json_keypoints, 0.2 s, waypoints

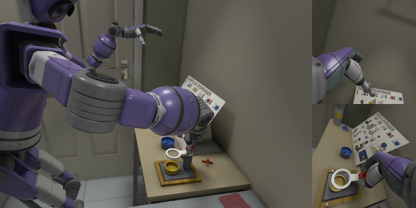R 494 -368 113, 0 0 -100, 72 70 0, 26, tips 15 26 124, 24 66 125, 6 67 125, -10 43 56. L 563 139 452, 37 -83 -41, -85 -11 -52, 96, tips 15 12 123, 21 -106 124, 4 -106 125, -13 -107 122. Base. Camera 102 -815 532, 43 81 -40, 89 -45 6
{"right": {"points": [493.3, -367.8, 233.4, 477.2, -383.9, 113.4, 510.3, -351.8, 113.5], "thumb": [15.2, 25.6, 124.4], "index": [23.7, 66.5, 124.8], "middle": [6.1, 66.9, 124.9], "ring": [-10.0, 43.0, 56.1]}, "left": {"points": [518.5, 239.2, 501.8, 513.5, 132.7, 421.8, 611.7, 145.9, 482.3], "thumb": [15.0, 12.0, 123.1], "index": [21.1, -105.6, 124.2], "middle": [4.0, -106.2, 125.3], "ring": [-12.6, -106.9, 121.5]}, "base": [0.0, 0.0, 0.000]}

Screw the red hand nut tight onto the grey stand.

{"right": {"points": [493.5, -367.5, 232.4, 481.0, -391.8, 112.4, 506.6, -343.8, 112.4], "thumb": [15.3, 20.6, 123.4], "index": [23.8, 71.6, 124.8], "middle": [6.1, 71.4, 124.8], "ring": [-10.0, 41.9, 59.1]}, "left": {"points": [518.8, 239.3, 501.5, 514.0, 132.8, 421.5, 612.0, 146.0, 482.1]}, "base": [0.0, -0.1, 0.000]}
